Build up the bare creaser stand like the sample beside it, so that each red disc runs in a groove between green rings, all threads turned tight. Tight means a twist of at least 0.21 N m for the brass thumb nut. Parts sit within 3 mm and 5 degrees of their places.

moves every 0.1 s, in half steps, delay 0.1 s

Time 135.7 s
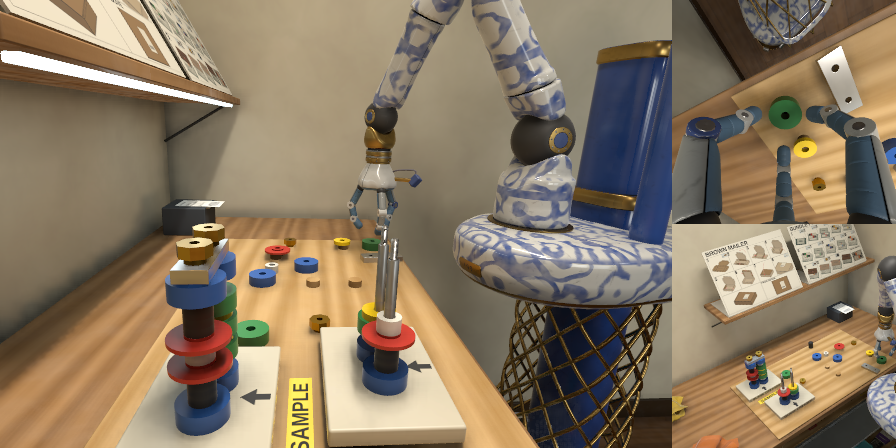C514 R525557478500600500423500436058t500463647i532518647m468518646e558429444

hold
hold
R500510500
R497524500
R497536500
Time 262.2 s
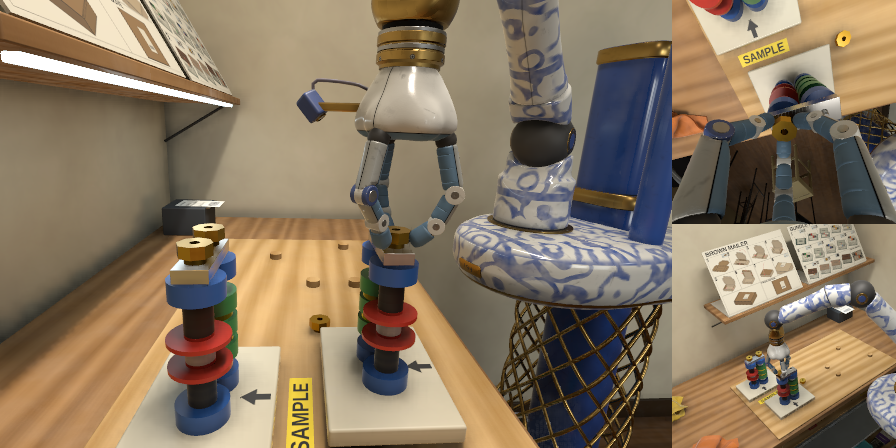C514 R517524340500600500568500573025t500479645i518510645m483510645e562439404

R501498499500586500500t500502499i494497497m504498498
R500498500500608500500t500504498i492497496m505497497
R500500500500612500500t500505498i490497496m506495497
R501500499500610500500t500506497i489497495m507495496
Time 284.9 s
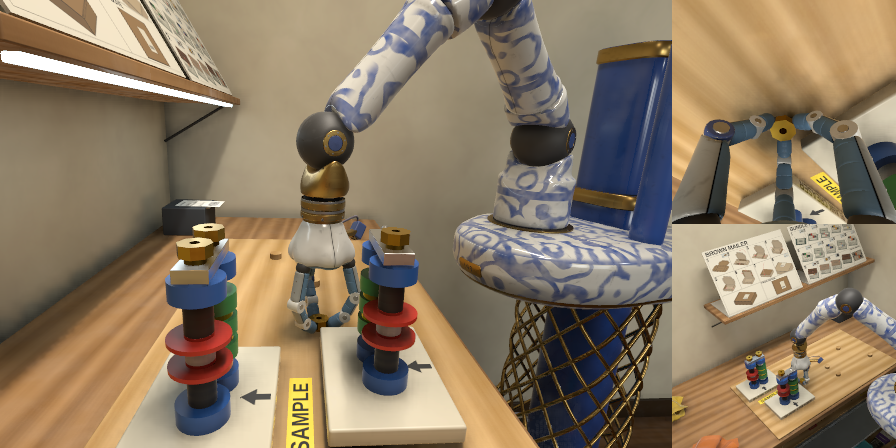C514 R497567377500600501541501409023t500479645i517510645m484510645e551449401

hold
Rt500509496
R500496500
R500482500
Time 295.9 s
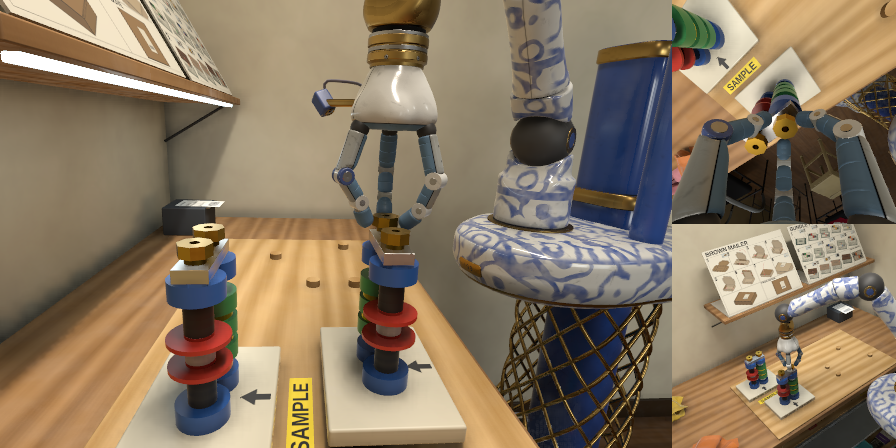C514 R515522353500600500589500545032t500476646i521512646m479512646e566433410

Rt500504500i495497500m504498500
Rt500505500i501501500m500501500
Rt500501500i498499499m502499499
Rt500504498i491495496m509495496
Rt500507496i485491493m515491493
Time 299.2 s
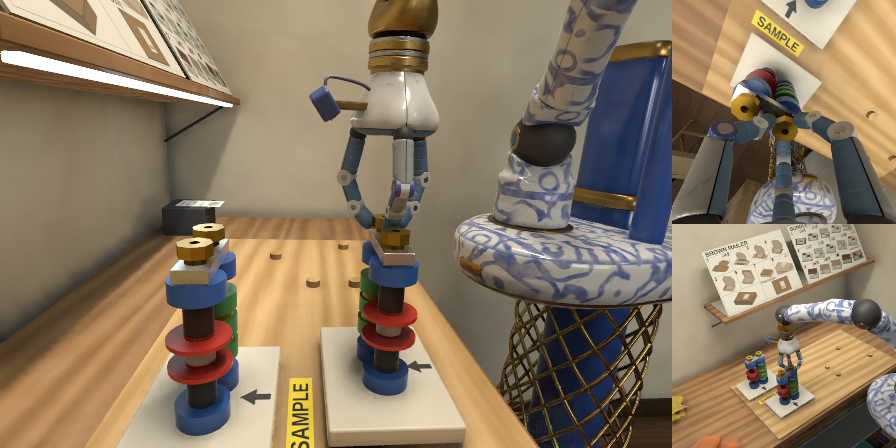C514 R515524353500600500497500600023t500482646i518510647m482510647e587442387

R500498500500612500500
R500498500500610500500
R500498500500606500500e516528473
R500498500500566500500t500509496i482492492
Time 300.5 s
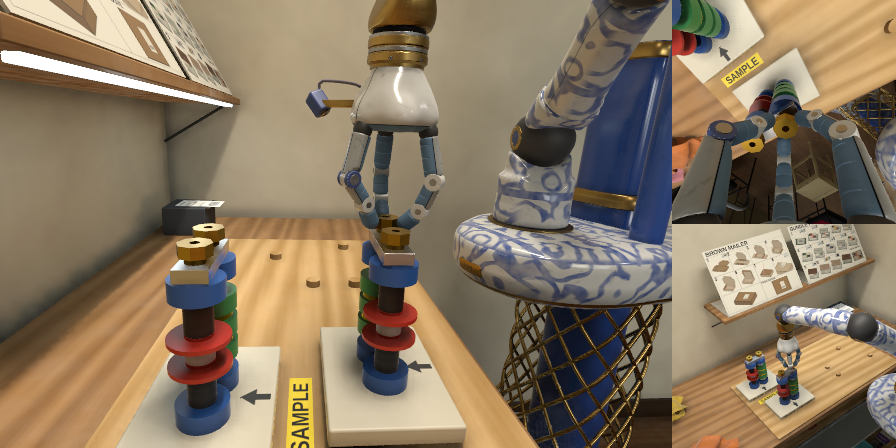C514 R515522352500600500583500556027t500480646i521511648m482511648e591449380

R500490500500414500500t500494500i505503499m495503499
R499496501500394500500i504503499
R499498501500390500500i502502499
R500498500500388500500t500498500
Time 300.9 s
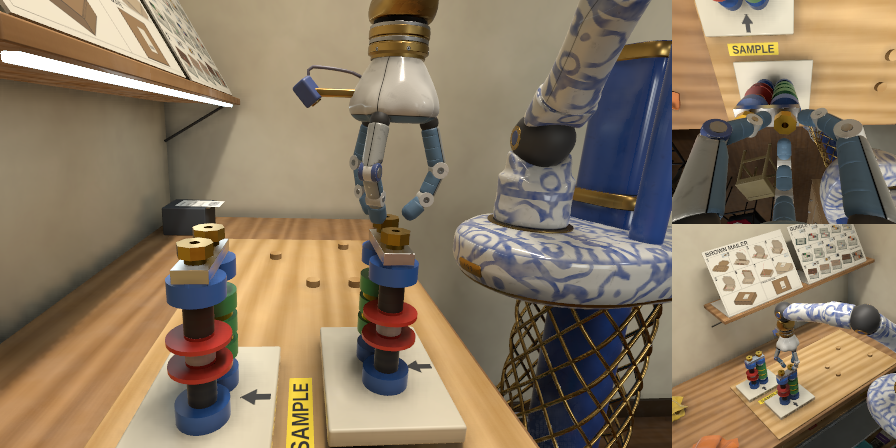C514 R515520353500600500535500594036t500474646i524513647m478513647e589445384

R500498500500388500500e487482521
R500500500500388500500
R500500500500390500500
R500500500500388500500
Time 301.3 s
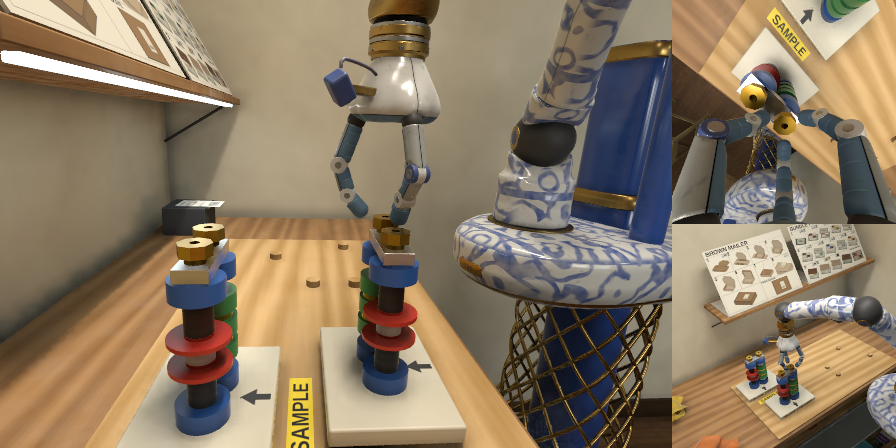C514 R515520353500600500455500590038t500473646i524514647m477514647e586440389

R501500501501388499500
R500500500501388499500
R500498500500390500500e487490518
R499498501500388500500
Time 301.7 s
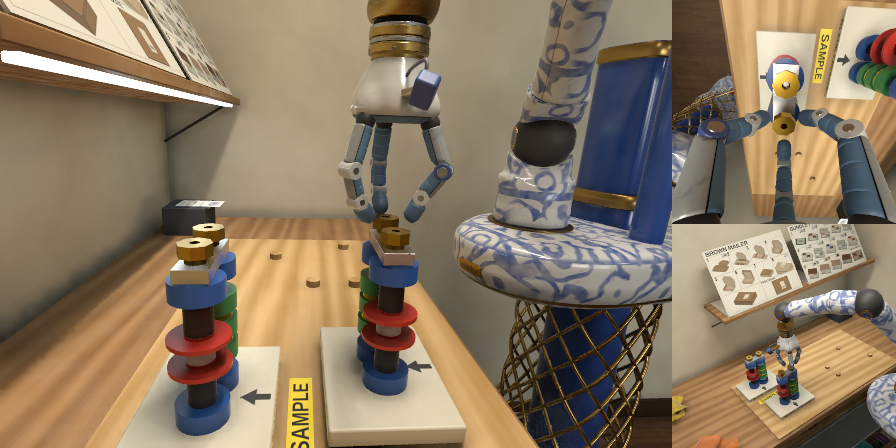C514 R515520352500600500404500528038t500473646i524514647m477514647e582437394

R500500500500388500500
R499500501500390500500
R500500500501390499500
R500498500501388499500
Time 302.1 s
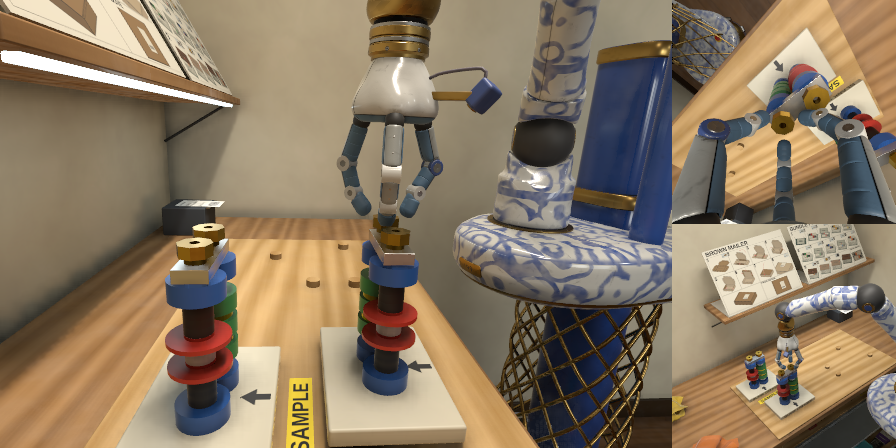C514 R515520353499600500414500449038t500473646i524514647m477514647e579435399

R500500500500388500500e487496513
R499500501500390500500
R500498500500390500500
R500498500501388499500
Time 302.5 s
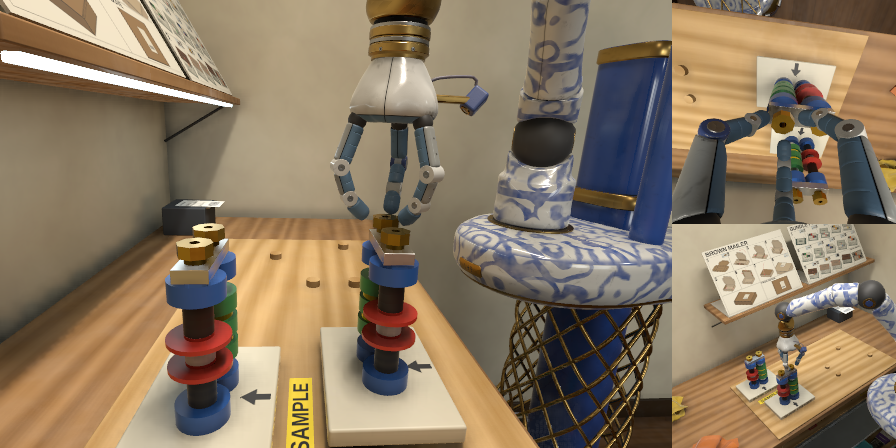C514 R515520353500600500478500402038t500473646i524514647m477514647e576434402

R501500501501388499500
R500500500500390500500
R500500500500388500500e490496510
R500500500500388500500
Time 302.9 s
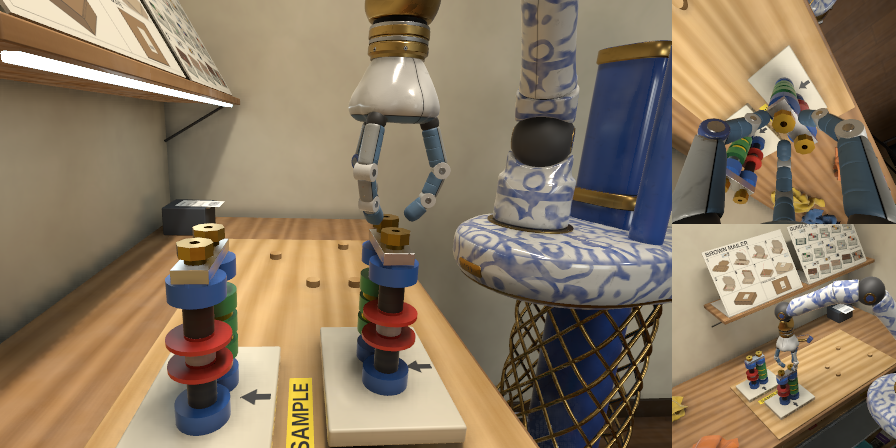C514 R515520353500600500557500418038t500473646i524514647m477514647e572433405

R500500500500390500500
R499498501500388500500
R500500503500388500500
R500502500500388500500
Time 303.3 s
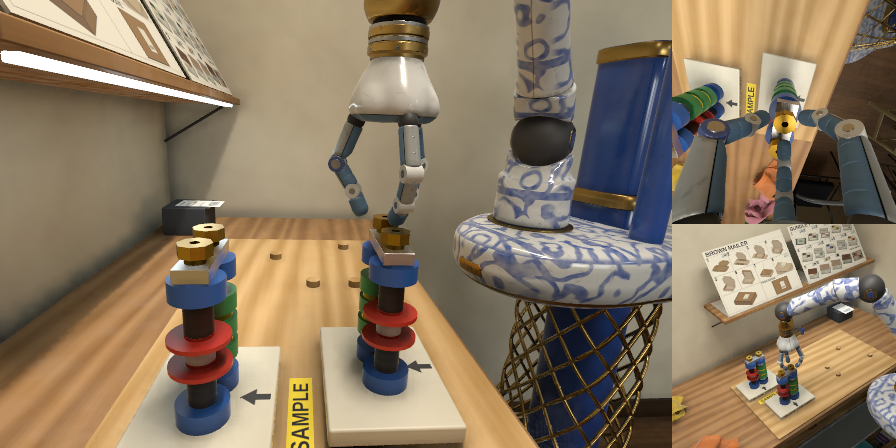C514 R515520353500600500599500486038t500473646i524514647m477514647e569433408

R500506500500398500500t500502500i497499500m502499500
R500514500500434500500t500503499i495497498m504497498
R501518501500474500500t500501500i498499500m502499500
R501512501t500506500i495497500m505497500
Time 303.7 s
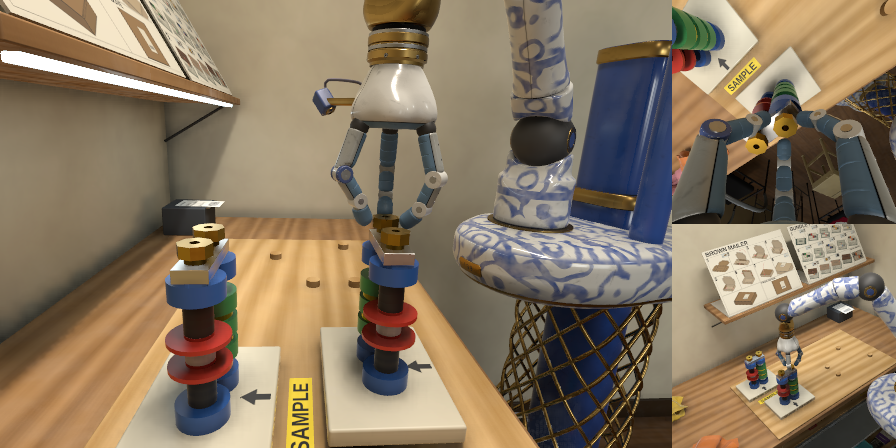C514 R515522353500600500590500544033t500475646i521512646m479512646e566433410

R500504500t500508501i495497501m506497501
Rt500503499i495497498m504497498
Rt500505497i490494495m508495496
Rt500505496m508495495
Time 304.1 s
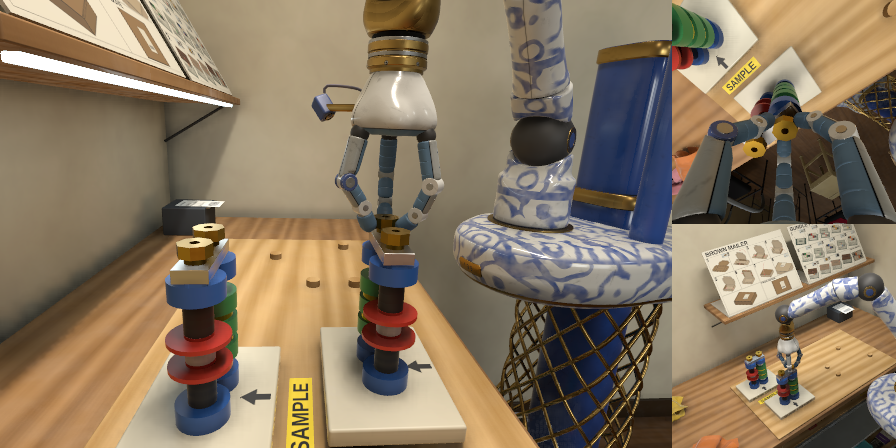C514 R515523353500600500590500545026t500479646i518511647m482510646e566433410

R500500500500508500500t500507497i490494495m509495496
R500498500500546500500t500506498e511502489
R500498500500586500500i489494495
R500498500500606500500t500507498m509495496
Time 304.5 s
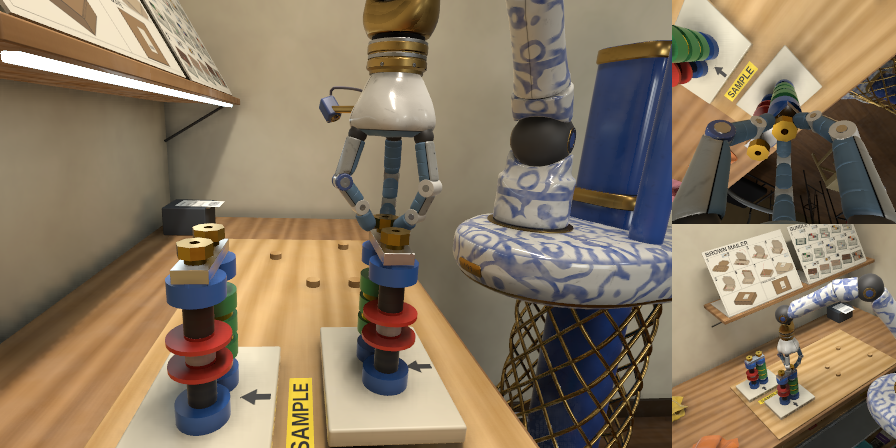C514 R515524353500600500597500523024t500480645i518510646m483510645e567433409

R500498500500610500500t500508497i487493494m510495496
R500500500500614500500t500509496i485493493m511494495
R500500500500614500500
R500500500500612500500t500510496m510493495e518502482
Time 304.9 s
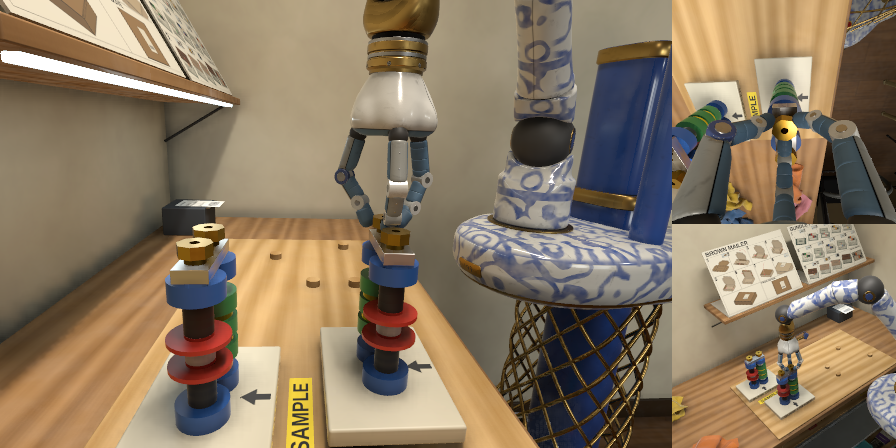C514 R515524353500600500584500446023t500480646i518509646m484509646e570433407

R501498499500612500500
R501498499500610500500
R501500499500610500500
R501500499500612500500
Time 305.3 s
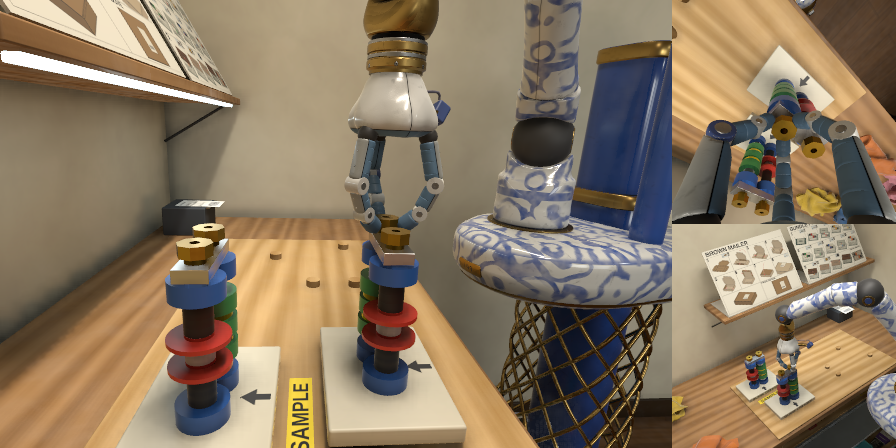C514 R515524353500600500517500401023t500480646i517509646m483509646e573434403

R501500499500610500500
R501500499500610500500e518508479
R501498499500612500500i487493494m512496495
R500500497500612500500
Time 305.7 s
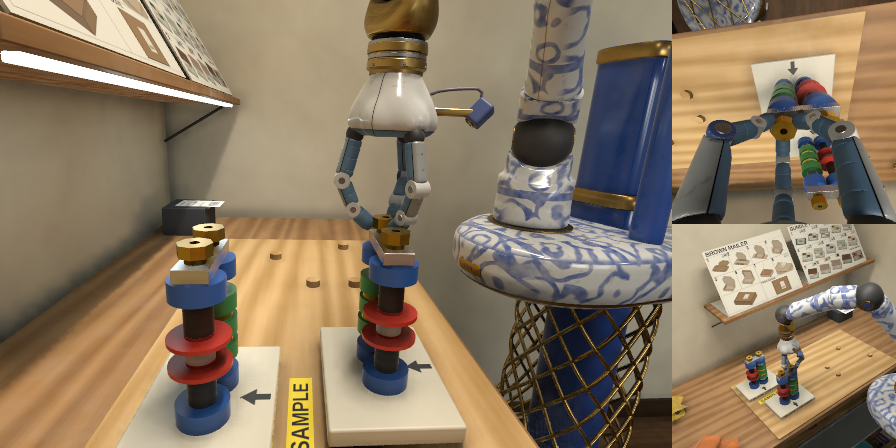C514 R515524353500600500439500421023t500480646i517510646m483508646e576435400

R500500497499610501500
R500500497499610501500
R500500497500610500500e518512476
R500500497500612500500
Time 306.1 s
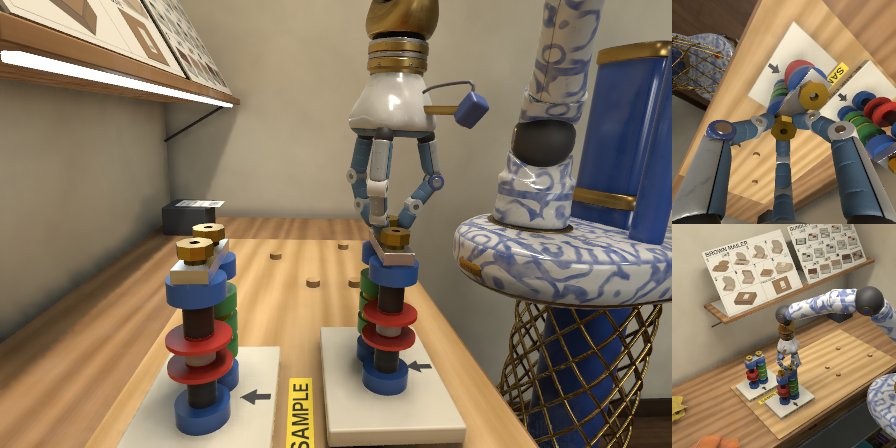C514 R515524353500600500400500490023t500480646i517510646m483509646e580436396

R500500497499612501500m513495494
R500500497499610501500
R500500497500612500500e518518473
R499500499500612500500i488491493m514495493
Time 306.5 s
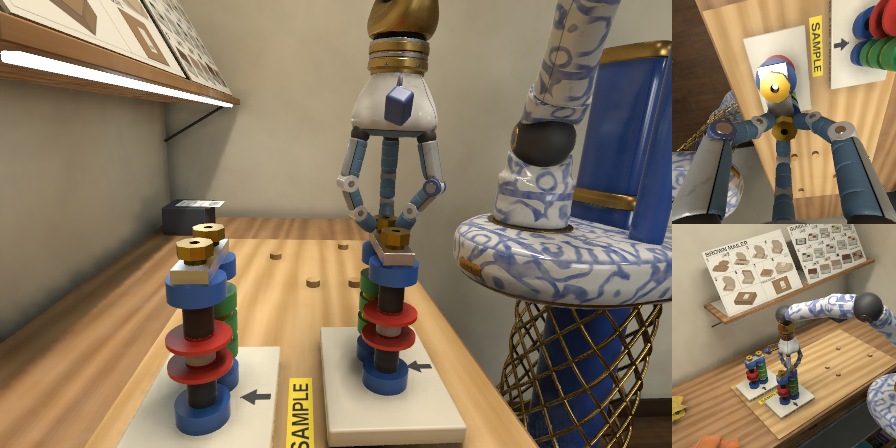C514 R515524353500600500425500566023t500481646i517510646m482509646e584439392

R499500499499612501500
R499500499499610501500
R499500499500612500500
R499500499500612500500e516526470
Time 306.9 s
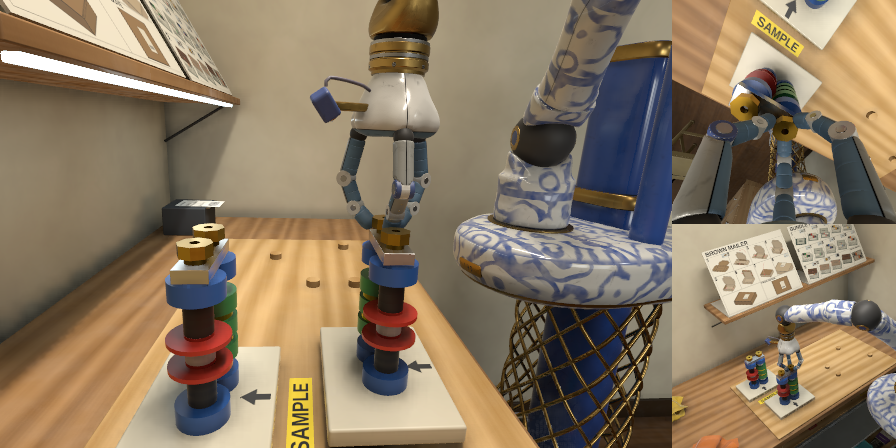C514 R516524353500600500497500600023t500481646i518510647m484510646e587443386

R499500499500612500500
R499500499500612500500t500508496i486492493m512493494
R499500501500604500500
R500500500500566500500
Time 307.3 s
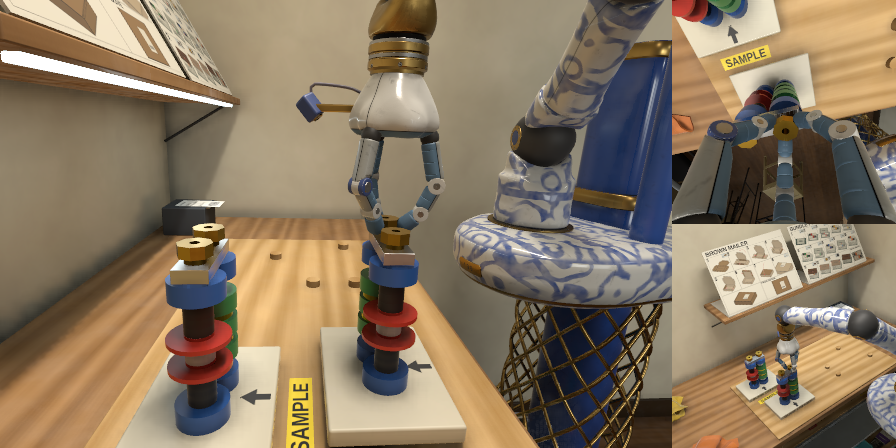C514 R515524352500600500571500570023t500481646i519510647m484511646e590448381

Ri484492492m511493494
R500500500500504500500
hold
R500498500t500506497i488494495m508495496
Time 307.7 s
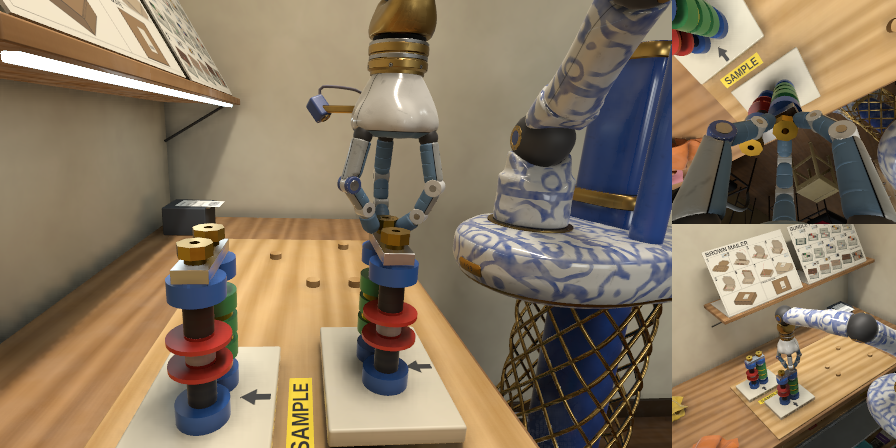C514 R515524353500600500584500555023t500481646i518510647m484510646e591450379

R500496500t500502499i496498499m503498499
R500494500t500499500i501500500m500501500
R500488500t500499500i501501500m499501500
R500484500500492500500t500498500i501501500m498501500
R499486501500454500500t500498500i501501500m498501500e496490510
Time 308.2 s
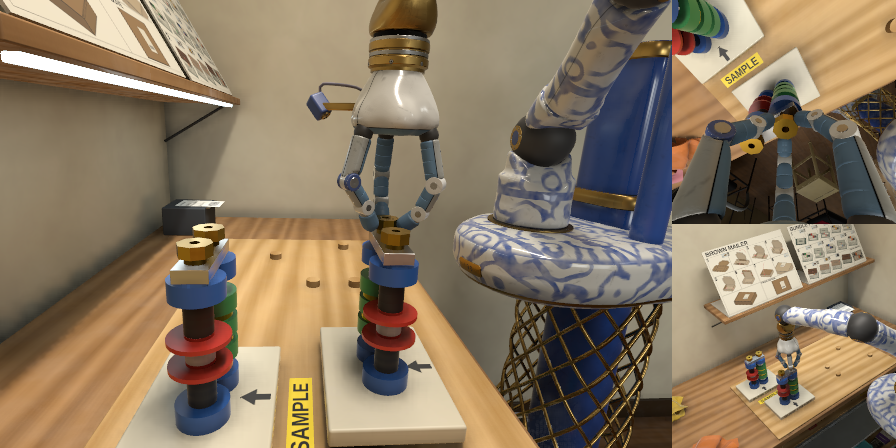C514 R515523352500600500583500555027t500479646i520511647m483511646e591449380

R499490501500414500500t500497500i503502499m497502500e491482517
R499494501500392500500t500497500m496502500e489476523
R500498500500388500500t500497500
R501500501500388500500m497501500
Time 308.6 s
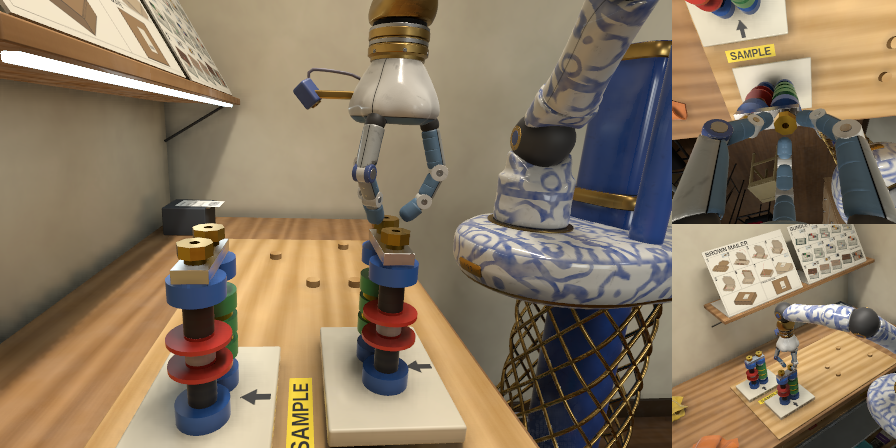C514 R515521352500600500545500589032t500476646i523512647m480512646e590446383

R501498501500390500500t500498500
R500498500500390500500
R500500500500390500500
R500500500500388500500e486488520
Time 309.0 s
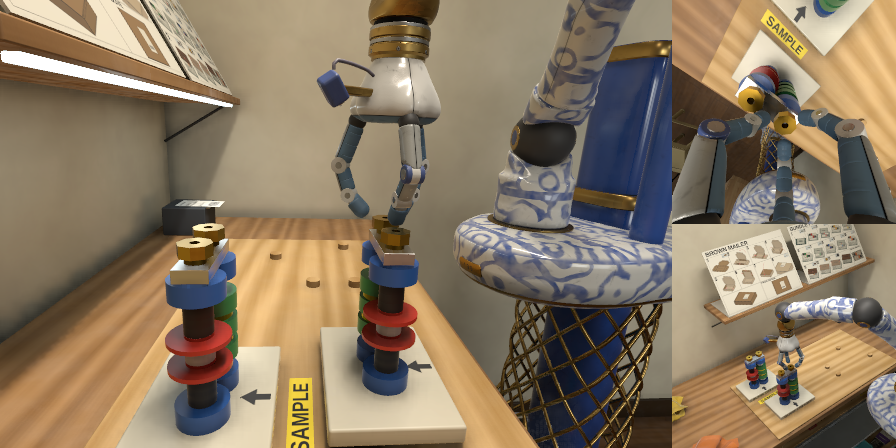C514 R515520353500600500465500594037t500474646i524513646m478513646e586441389

R499498501501390499500
R500498500500388500500
R499500501500388500500
R500498500500388500500
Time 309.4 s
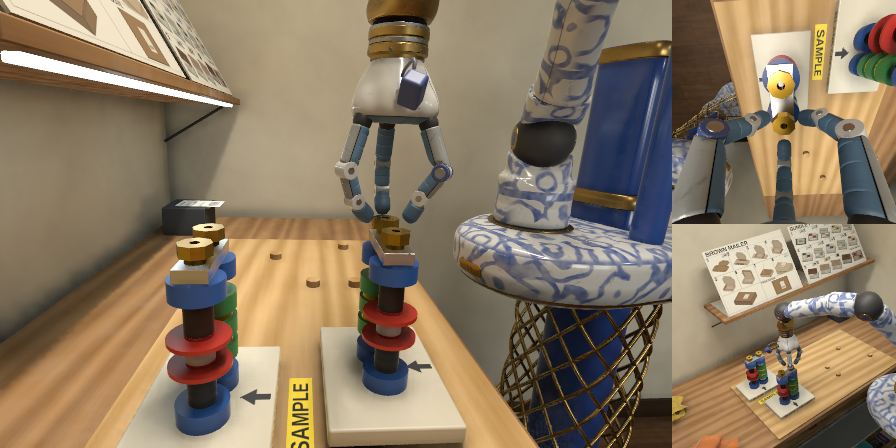C514 R515521352500600500407500538037t500473646i524513646m477514646e583438393

R500498500500390500500
R500500500500390500500e487492516
R501500501501390499500
R500500500501390499500
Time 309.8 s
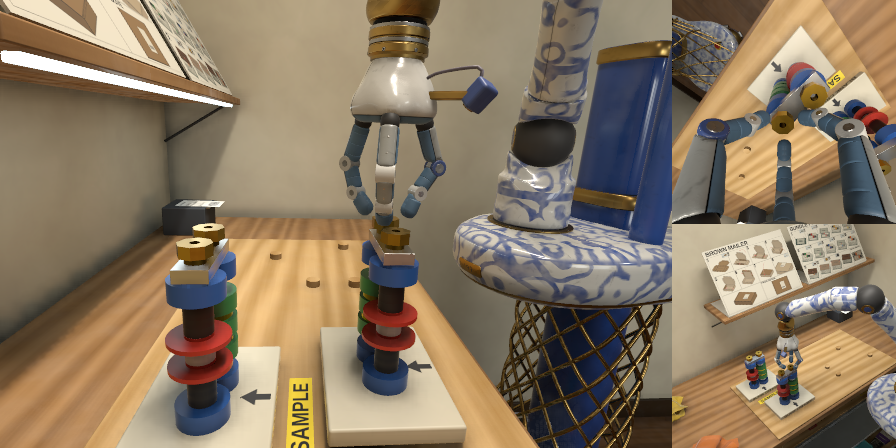C514 R515520353500600500409500458037t500473646i524513646m477514646e579435398

R499498501500388500500
R500498500500388500500
R500498500500388500500
R500500500500390500500e489496511
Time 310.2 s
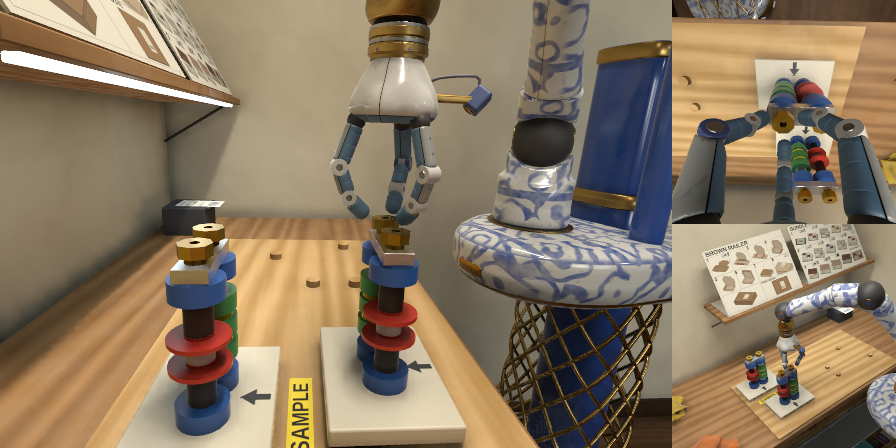C514 R515520353500600500469500405037t500473646i524513646m477514646e576434402

R500500500500390500500
R500500500500388500500
R499500501500388500500
R501500501501390499500
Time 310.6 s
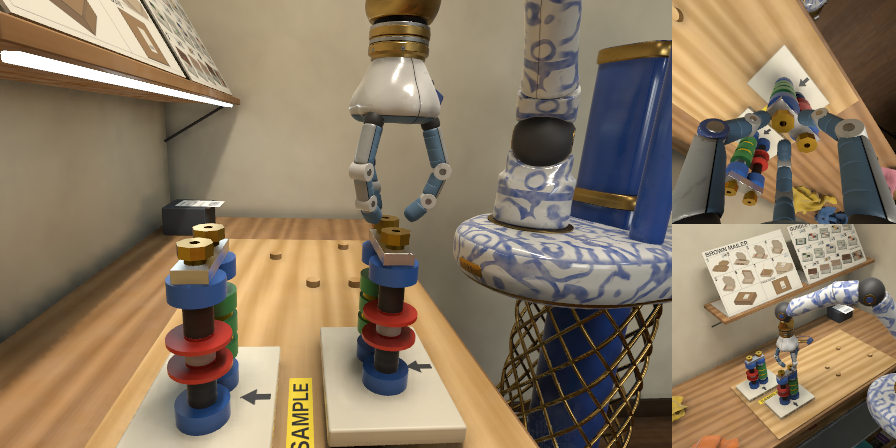C514 R515520352500600500549500413037t500473646i524513646m477514646e573433405

R500498500500390500500
R500498500500390500500e491498511
R501500501500390500500
R500502500500388500500
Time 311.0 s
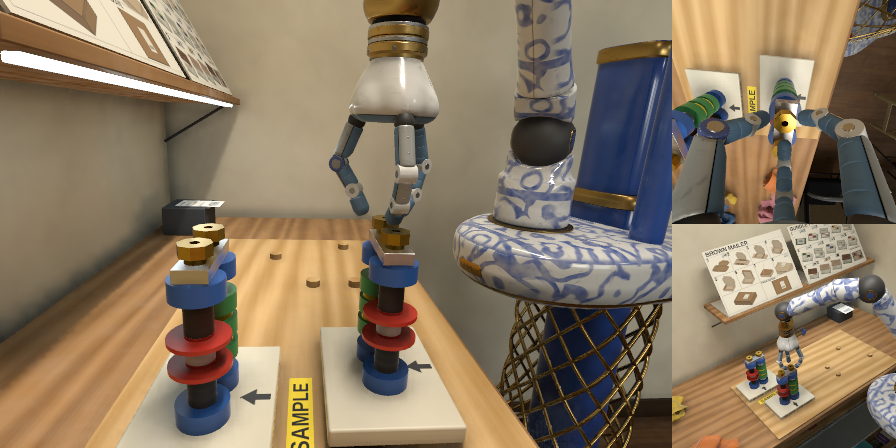C514 R515520353500600500597500476037t500473646i524513646m477514646e570433408

R499506501500396500500t500501500i498499500m501499500
R500512500500434500500i497499499m502499499
R501518499t500504499i493496498m506496498
R500514500t500503501i497499501m503498501
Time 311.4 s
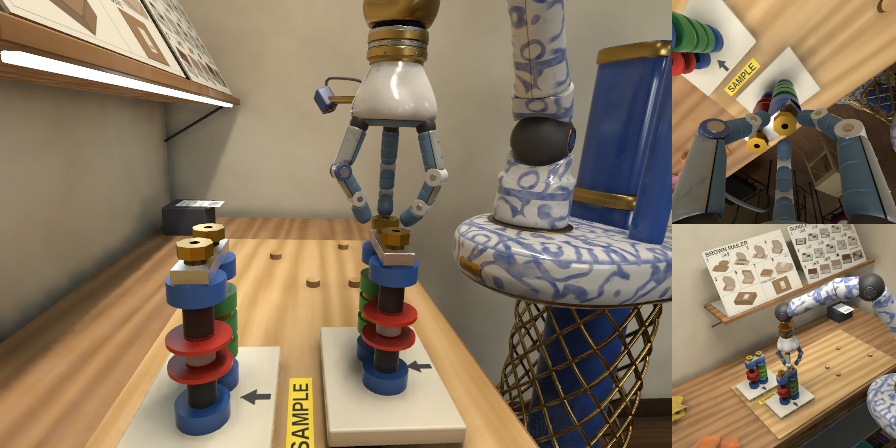C514 R515522353500600500590500543035t500474646i522512646m478513646e567433410

Rt500508501i493497501m506496501
Rt500501501i500501500m498501501
Rt500501498i495497497m503498498
Rt500503497i492496495m506496496
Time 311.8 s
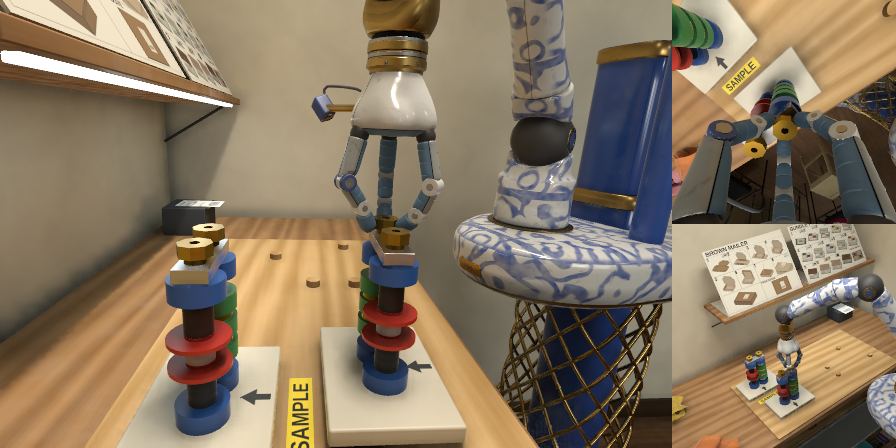C514 R515523353500600500590500544026t500479647i519511647m482510647e566433410

R500500500500506500500t500502498i494497497m504498497
R500498500500544500500t500503499i493496497m505497498
R500498500500586500500t500504499i492496497m506497498
R501498499499608501500t500505499i490496497m507495498e520500483
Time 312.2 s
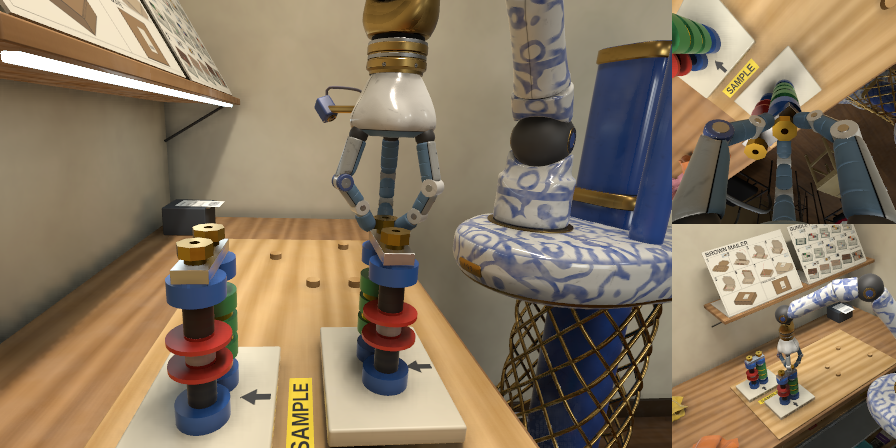C514 R515524353500600500595500532025t500479645i519510646m483510645e567433409

R501498499500612500500t500506498i489496496m509494496
R499498499500610500500t500507497i487496494m510493495
R499500499500610500500t500509497i486496494m511493495
R500500500500612500500t500508497i485496494m510492495
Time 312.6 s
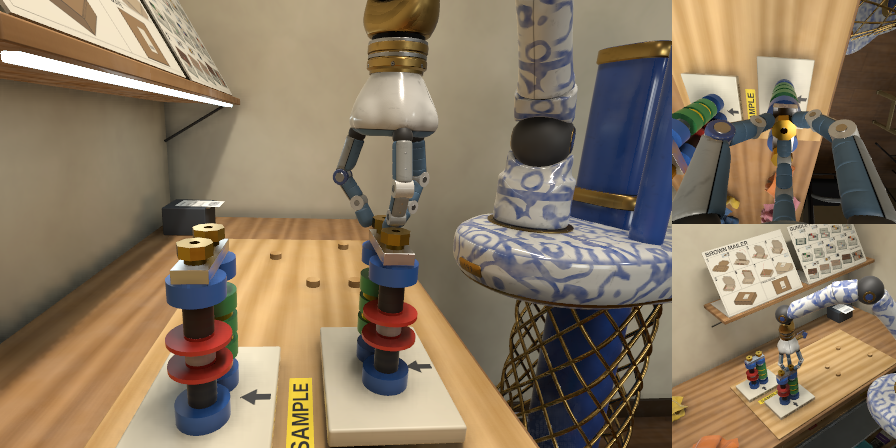C514 R515523353500600500589500454024t500480645i519508646m484510645e570433406

R501500499500614500500
R500500497500610500500m510492494e518504479
R500500497500612500500
R499500499500612500500i486497494m511493494
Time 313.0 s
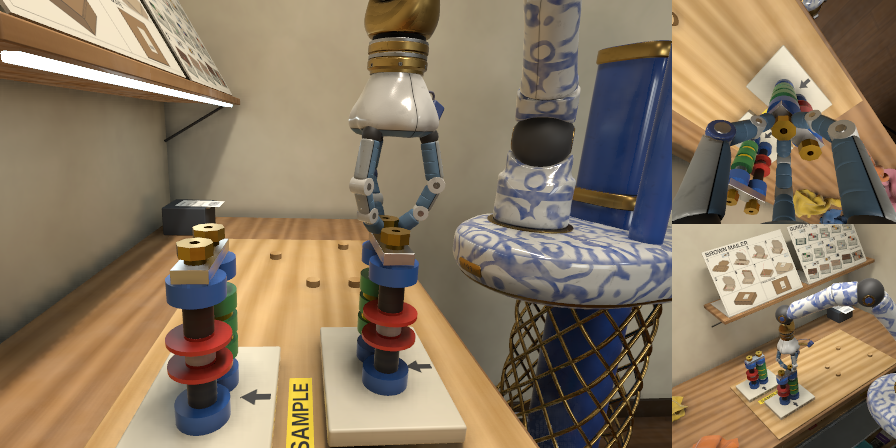C514 R515524353500600500527500404023t500480646i518508646m483509646e574434403

R499500499500612500500
R500500500500610500500
R500500500499612501500
R499500499499612501500e520510477
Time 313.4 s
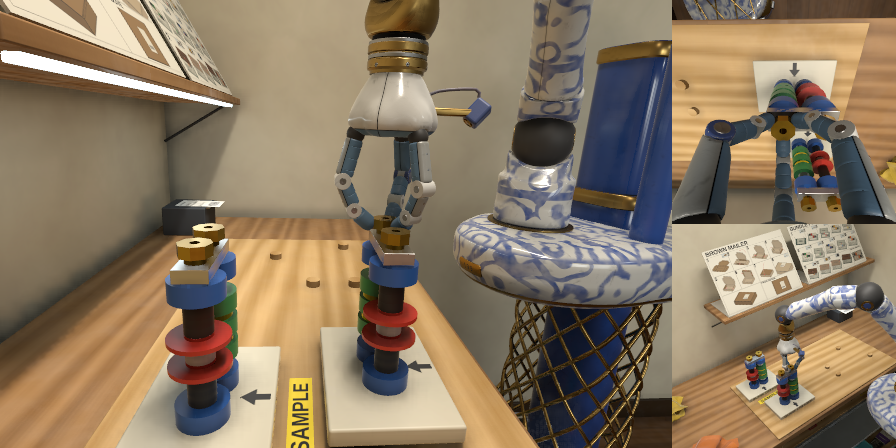C514 R515524353500600500448500414023t500479646i517509646m483509646e577435399

R499500499500612500500
R499500499500612500500
R500500500500612500500
R500500500500612500500
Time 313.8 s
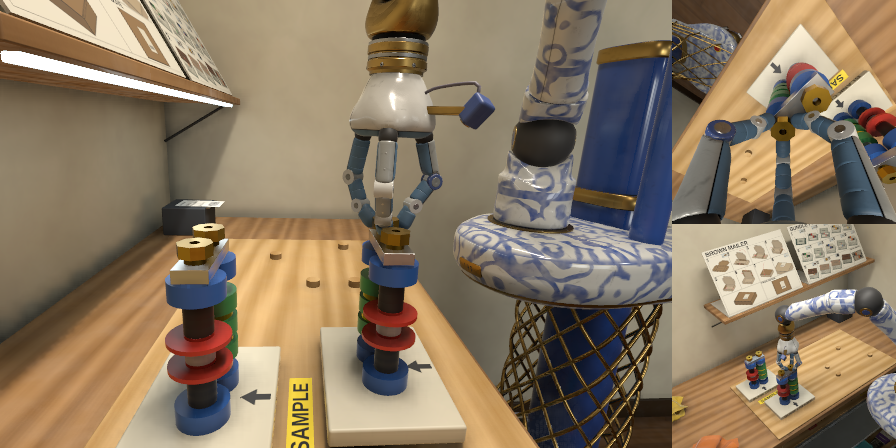C514 R515524353500600500402500480023t500480646i516508646m482509646e580437395

R500500500500612500500e520514475
R500500500499612501500
R500500500500612503500
R500498500500610500500
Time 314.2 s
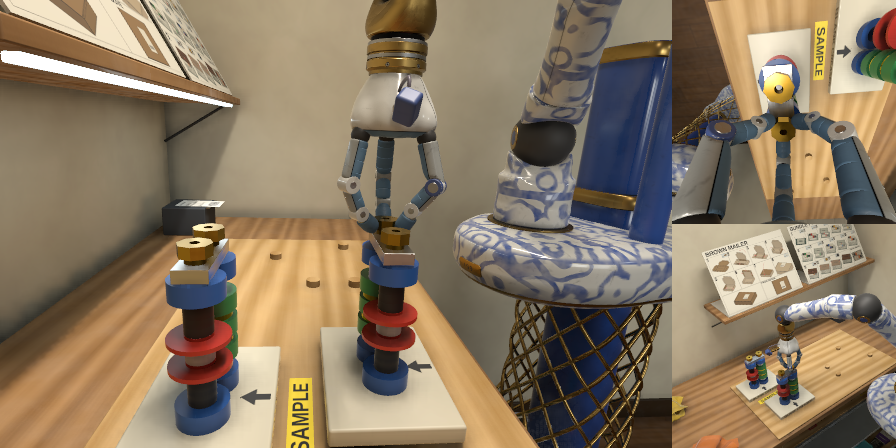C514 R515524353500600500419500559023t500480645i516509646m482510646e584440390

R501500499500610500500
R501500499500612500500e520524475
R501498499500610500500
R501500499500612500500i487496494m513492493
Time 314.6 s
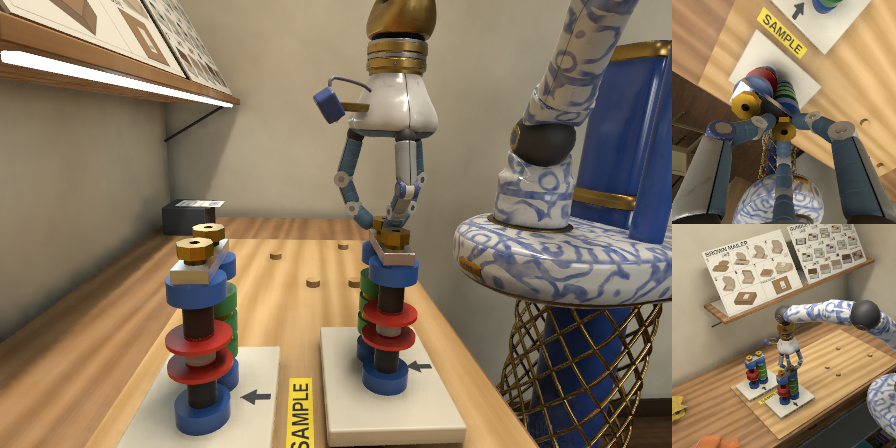C514 R515524353500600500487500599023t500481645i517510646m482510646e587444385

R501500499499612501500
R501500499499612501500e518526473
R501500499500604500500
R503500497500566500500
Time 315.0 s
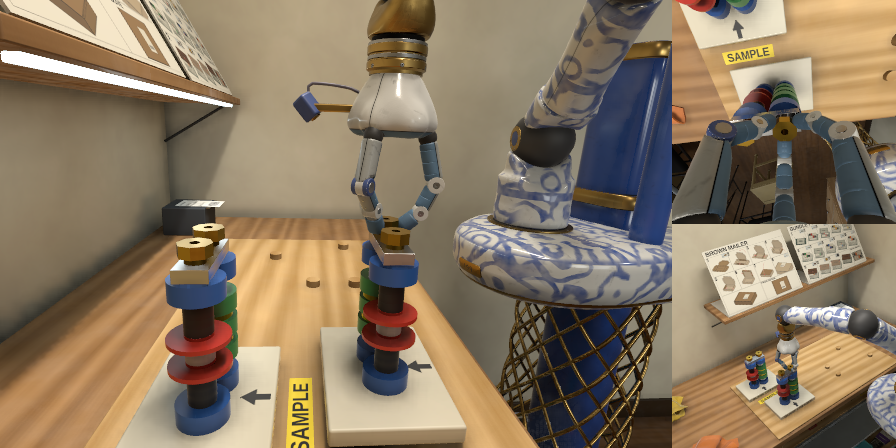C514 R515524353500600500564500577023t500481645i517510646m483511646e591449380

R501498499500526500500
Rt500506497i485497493
hold
Rt500505498i489497495m509493495
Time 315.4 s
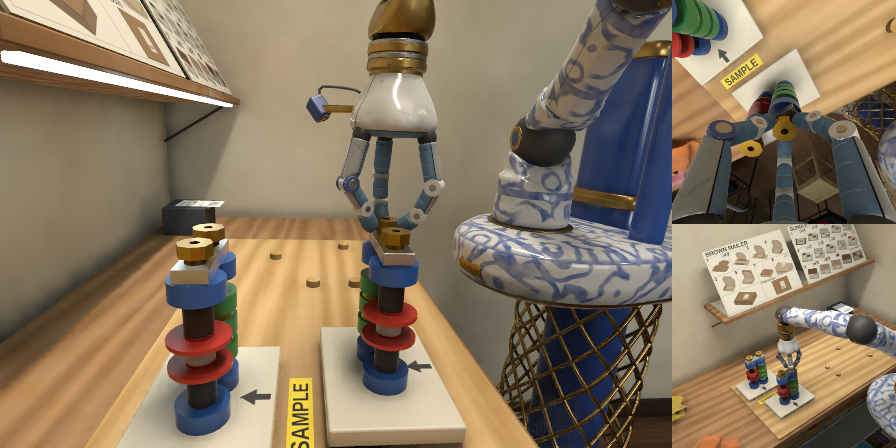C514 R515524353500600500584500554023t500481645i517510646m483511645e592451378

Rt500502500i496499499m503498499
R503494497t500499500i501500500m500501500
R503488497t500499500i501501500m499501500
R501484499500490500500t500498500i501501500m498501500
